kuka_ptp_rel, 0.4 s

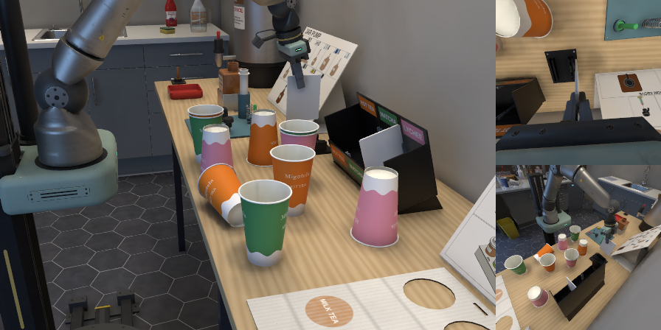R joints 6 33 24 87 -21 50 25, 650 103 178, 26 0 -97, 0 100 0, 3. Torso joints 521. Camera 180 -1164 502, 23 89 -39, 97 -25 0

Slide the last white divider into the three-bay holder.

PTP_REL {A1 -1.67, A2 -2.43, A3 0.89, A4 -6.71, A5 1.98, A6 8.86, A7 -0.76}
GRIP(0.0)
